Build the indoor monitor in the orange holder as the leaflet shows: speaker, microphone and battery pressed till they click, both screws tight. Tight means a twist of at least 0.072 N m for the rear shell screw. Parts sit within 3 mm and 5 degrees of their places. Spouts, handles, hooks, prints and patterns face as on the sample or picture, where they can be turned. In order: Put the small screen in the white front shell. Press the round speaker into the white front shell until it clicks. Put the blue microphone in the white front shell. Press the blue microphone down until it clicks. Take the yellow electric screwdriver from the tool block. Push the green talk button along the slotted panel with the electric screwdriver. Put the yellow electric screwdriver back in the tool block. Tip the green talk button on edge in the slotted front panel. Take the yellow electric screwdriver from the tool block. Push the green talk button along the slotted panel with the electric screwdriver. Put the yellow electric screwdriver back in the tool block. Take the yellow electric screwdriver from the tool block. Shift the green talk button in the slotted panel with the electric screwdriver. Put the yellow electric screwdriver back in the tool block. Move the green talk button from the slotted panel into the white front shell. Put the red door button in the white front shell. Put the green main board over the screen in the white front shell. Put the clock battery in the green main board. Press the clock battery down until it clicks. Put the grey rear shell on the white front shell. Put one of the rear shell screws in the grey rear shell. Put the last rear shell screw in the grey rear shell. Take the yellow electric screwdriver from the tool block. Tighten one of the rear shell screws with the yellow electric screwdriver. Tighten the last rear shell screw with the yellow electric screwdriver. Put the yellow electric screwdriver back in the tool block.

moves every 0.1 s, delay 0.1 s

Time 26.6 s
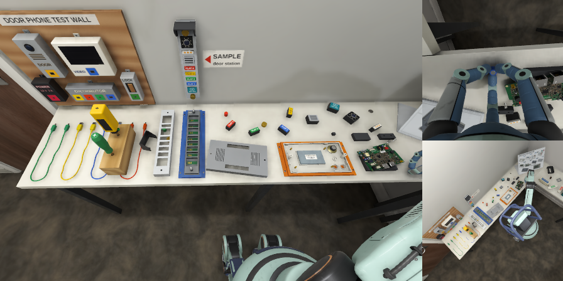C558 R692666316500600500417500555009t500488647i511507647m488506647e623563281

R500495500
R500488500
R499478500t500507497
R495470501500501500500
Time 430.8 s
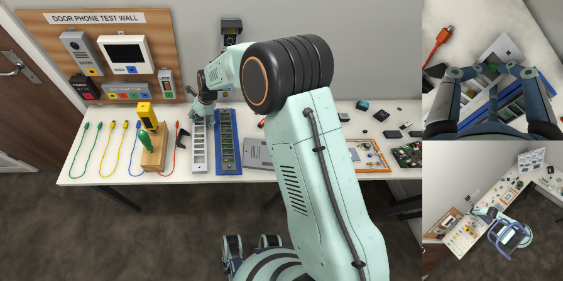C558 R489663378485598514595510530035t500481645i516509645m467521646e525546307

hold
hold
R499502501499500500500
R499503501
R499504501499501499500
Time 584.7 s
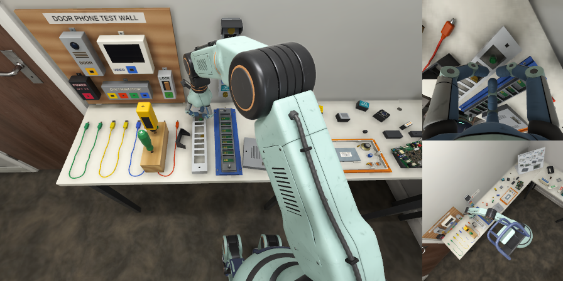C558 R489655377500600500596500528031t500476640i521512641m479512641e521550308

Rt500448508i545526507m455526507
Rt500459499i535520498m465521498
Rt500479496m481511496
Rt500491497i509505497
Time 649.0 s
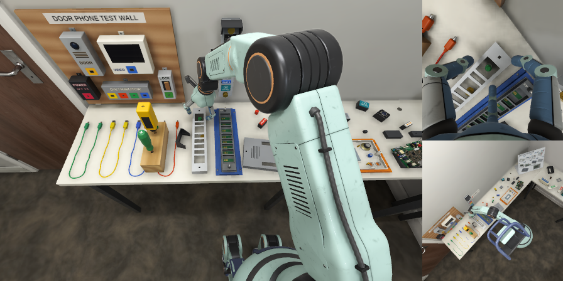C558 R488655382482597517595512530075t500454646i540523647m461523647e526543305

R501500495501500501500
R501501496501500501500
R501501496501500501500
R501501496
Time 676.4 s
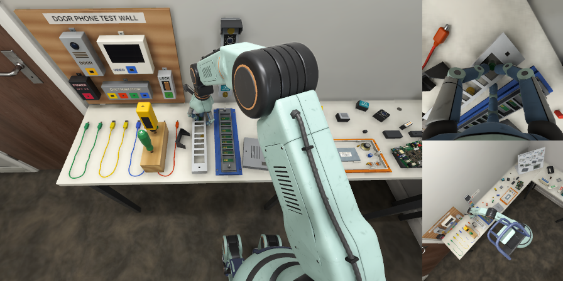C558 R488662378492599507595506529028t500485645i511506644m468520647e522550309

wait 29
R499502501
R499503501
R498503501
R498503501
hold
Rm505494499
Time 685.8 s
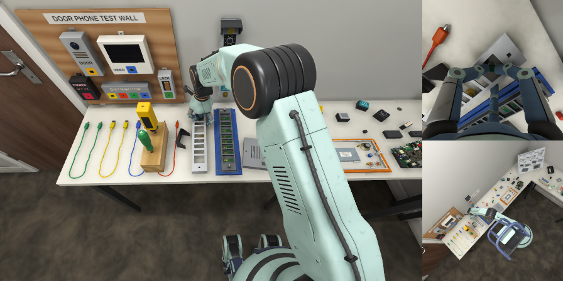C558 R488664378492599508595506529027t500485645i511506644m470522646e522551309

hold
hold
hold
hold
R499503501
Rm503493499
hold
Ri501501501
hold
Ri502501501
hold
Rm503494500
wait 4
Rt500502499i498499499m508492498
Rt500503499i497499499m509491498
hold
Ri498498499
hold
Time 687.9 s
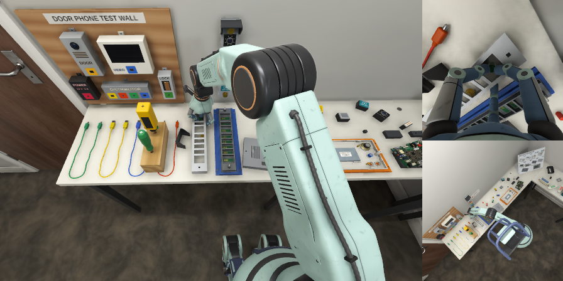C558 R488664378492599507595506529025t500486645i510506644m471521646e522551309

hold
Rm508492498
hold
hold
Ri498497498
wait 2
Rm508493498
hold
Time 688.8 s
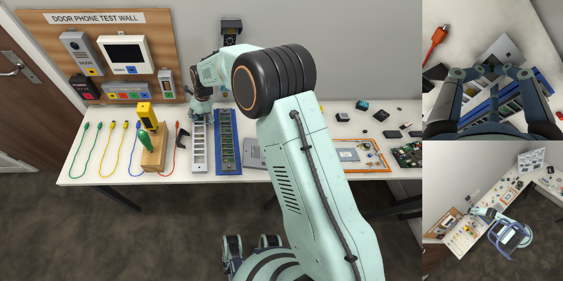C558 R488664378492599507595506529025t500486645i510506644m471522646e522551309

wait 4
Ri499497499
hold
hold
hold
R498502501
R498501501
hold
R499501501
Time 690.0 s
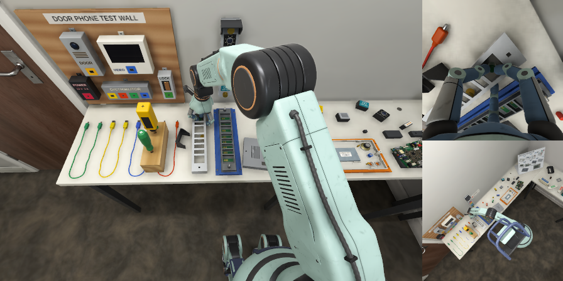C558 R488664378492599507595506529025t500486645i511505644m471522646e522551309

R499500501
hold
R498500501i498498499m508493498
R498499501
hold
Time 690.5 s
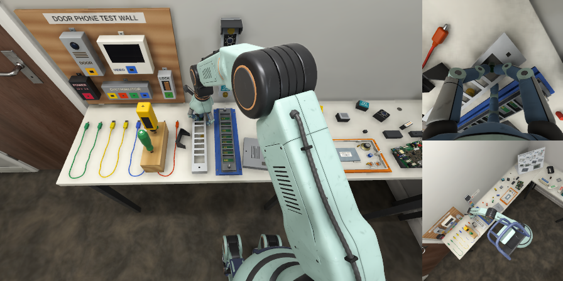C558 R488663378492599507595506529025t500486644i511505644m471522646e522550309

R499499501m509493498
hold
R498498500
hold
R499498501
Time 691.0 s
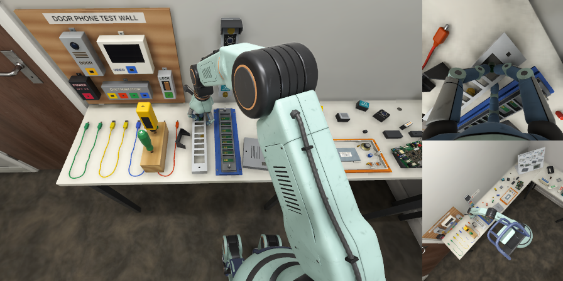C558 R488663378492599507595506529025t500486644i511505644m471522647e522550309

R499498501i498499499m509492497
hold
R499498501
hold
Ri498499499m508492497
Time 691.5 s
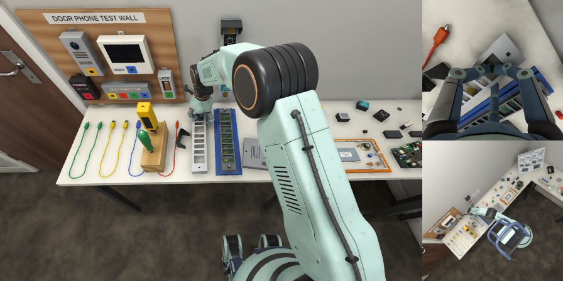C558 R488663378491599508595506529025t500486644i510505644m471522647e523550308

hold
Ri498499499m507490497
hold
hold
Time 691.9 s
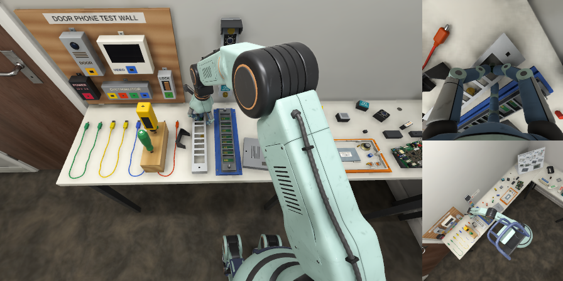C558 R488663378491599508595506529023t500487644i508504643m471521647e523550308

Rm507491497
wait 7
Rt500499500i500501500m506492498
Ri501501501
Rm505492498
R499499499
Rt500499500i501501500
Rm505493498
Rm504493498
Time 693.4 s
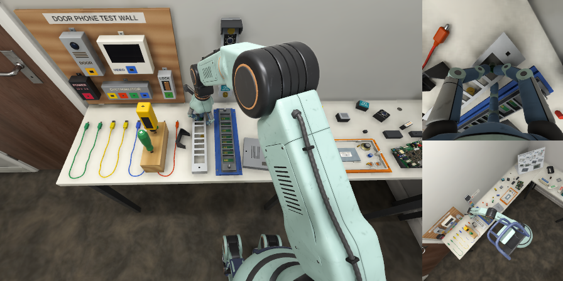C558 R488663378491599508595506530025t500486644i510506643m471521647e523550308

R500498499
hold
R499499500i501500500
hold
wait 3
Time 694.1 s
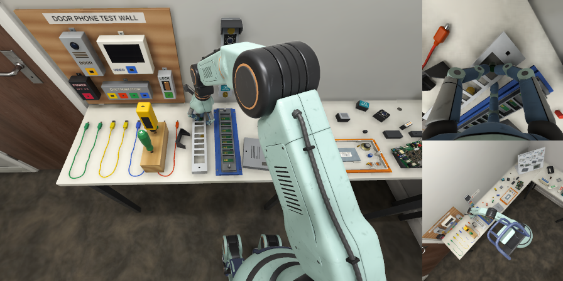C558 R489662378491599508595506529025t500486644i511506643m472521646e523549308

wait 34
Rt500502500i497498499m507491498
Rt500503499m507491497
Rt500503499i496498498m508491497
Ri497499499m508491497
hold
Rt500501500
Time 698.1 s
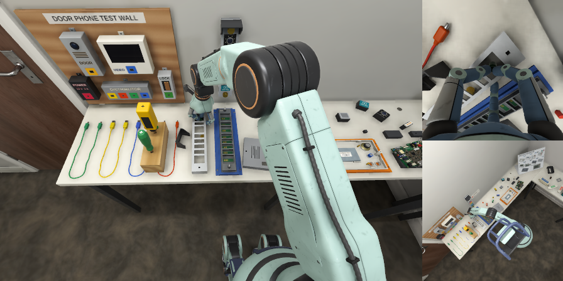C558 R489662378491599508595506529019t500489643i506504642m473520646e523549308

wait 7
R499500500
R499501501
hold
R498501501
hold
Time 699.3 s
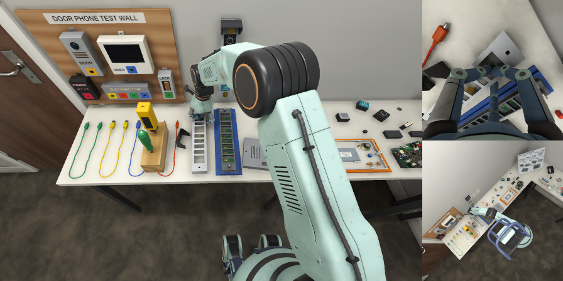C558 R489663378492599508595506529018t500489643i506504642m473520646e523550309

R498502500
hold
R499502501
Ri501500501
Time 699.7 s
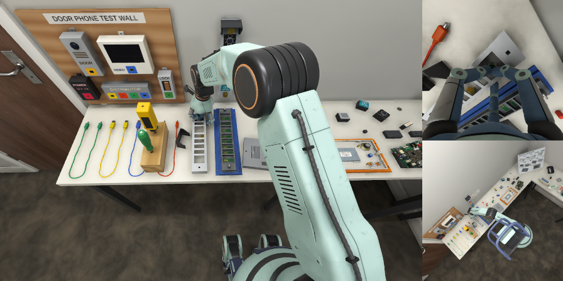C558 R489663378492599508595506529017t500489643i505504641m474520646e523550309

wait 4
R498502501
R497502501
hold
R497502501
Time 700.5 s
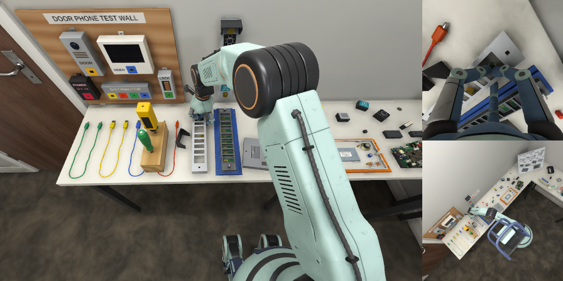C558 R489663378492599508595506529017t500489643i505503641m473520646e523550309

R496502502
hold
R496502502
hold
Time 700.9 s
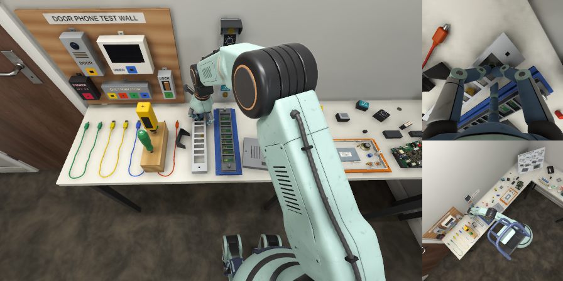C558 R488663378492599507595506529018t500489643i505503641m472521646e522551309

R496502502
hold
R496502502
hold
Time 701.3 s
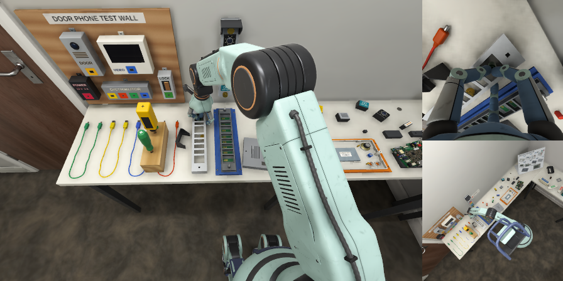C558 R488663379492599507595506529019t500489643i505503641m471522646e522551309

hold
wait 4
R496502502
hold
R495502502
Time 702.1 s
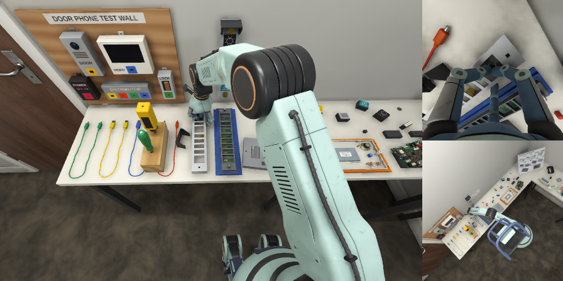C558 R488663379492599507595506529020t500489643i505503642m470523646e522551309

hold
hold
R497501501
R497500501
